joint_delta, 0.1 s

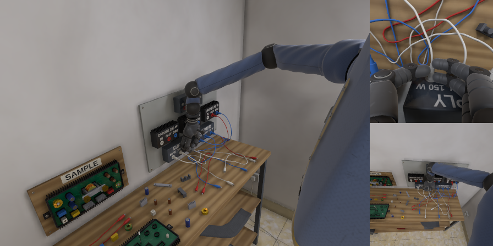R joints 88 45 -107 94 -67 -8 49, 814 -320 96, 11 -1 -99, 1 100 -1, 2, tips 0 -13 160, 15 10 161, -15 13 162. Torso joints 839. Base. Camera 113 538 750, 60 -70 -40, -77 -63 -6

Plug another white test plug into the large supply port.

R500494502485503502493498t500523483i500482488m500478486 B500500500
